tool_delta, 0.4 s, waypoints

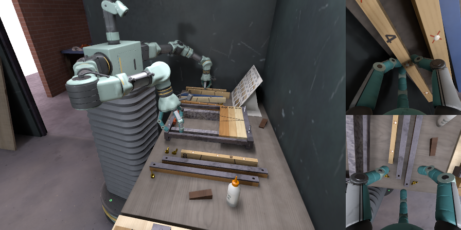R 1 439 707, 25 97 -7, -54 8 -84, 72, tips 0 -44 147, 38 22 146, -38 22 147. L 277 621 1629, 4 99 13, -29 14 -95, 12, tips 0 26 147, 6 -6 145, -5 -6 146. Base. Camera 663, -1 48 88, 100 3 0

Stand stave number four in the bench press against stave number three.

R489431474550499549501t500500500i500500500m500500500 L499493449500500500488t500480491i483512487m518513486 B500500500
